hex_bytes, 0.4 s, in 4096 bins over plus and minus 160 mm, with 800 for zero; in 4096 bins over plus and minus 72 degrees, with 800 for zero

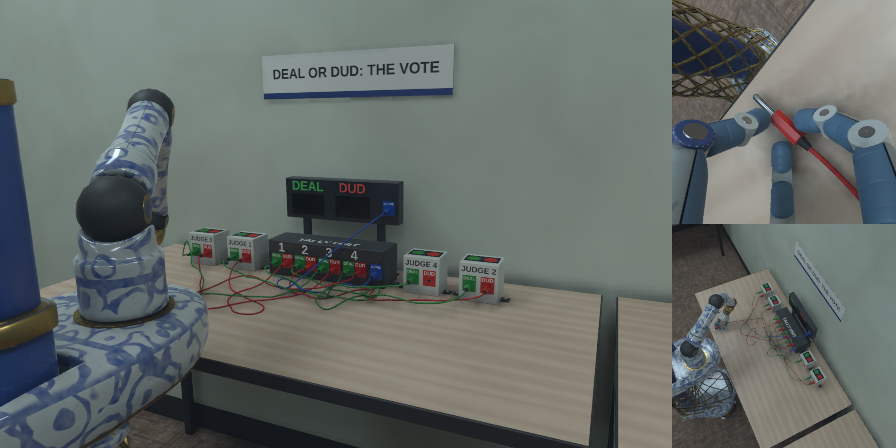R -498 472 1204, -15 78 -61, 18 63 76, 23, tips 0 -21 147, 17 8 145, -17 8 146. Base. Camera 489, 0 21 98, 100 2 0

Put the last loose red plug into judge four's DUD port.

802811839800800800E3B8008527DE7A77D27D58557D47DD800800800
